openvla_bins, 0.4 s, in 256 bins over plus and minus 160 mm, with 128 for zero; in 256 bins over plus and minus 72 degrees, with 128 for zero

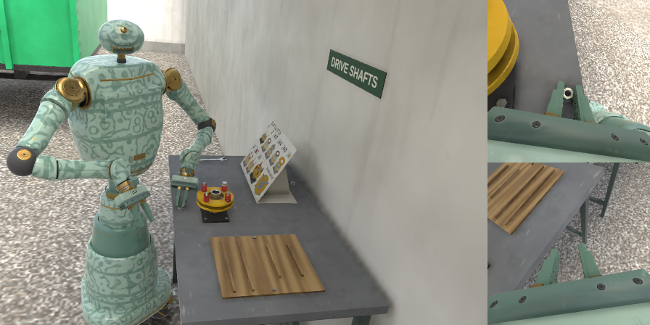R -338 204 1393, 51 86 -6, -57 29 -77, 33. L -268 177 1701, -13 92 -36, -99 -13 4, 16. Base. Camera 890, 10 -91 -40

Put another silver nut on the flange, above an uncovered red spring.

128 128 128 128 128 128 76 134 91 107 128 125 127 31 128 128 128
